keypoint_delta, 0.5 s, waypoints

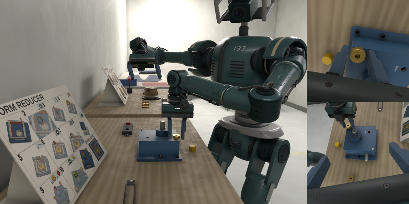R -30 112 1126, 22 65 -73, -96 0 -29, 110. L 85 305 908, 0 100 1, -100 0 3, 35. Base. Camera 392, 0 20 98, 100 -1 0

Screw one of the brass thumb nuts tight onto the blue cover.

R500500500 L500500500533500498467500501 B500500500
